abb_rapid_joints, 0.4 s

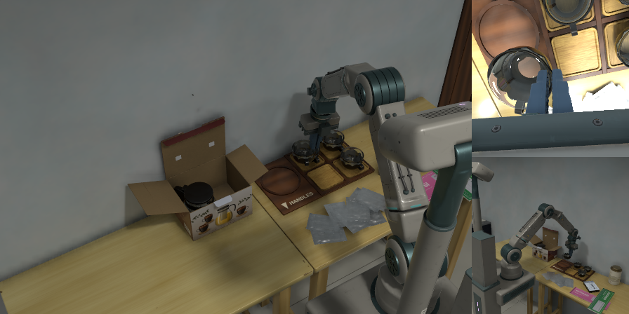R joints 14 41 0 91 6 45 -9, 623 -123 914, 8 6 -100, -15 -99 -7, 4. Torso joints 528. Base. Camera -489 733 2214, 64 -33 -70, -49 -87 -3
MoveAbsJ [14.3,40.6,0.5,91.2,5.7,44.7,-8.9], vmax, fine, tool0;
g_MoveTo 4.2;
Set_torso [527.5];
Set_base [0.0,0.0,0.0];

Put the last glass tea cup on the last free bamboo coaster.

MoveAbsJ [25.1,47.3,6.3,87.8,1.3,43.8,-33.3], vmax, fine, tool0;
g_MoveTo 0.2;
Set_base [-0.1,0.0,0.0];
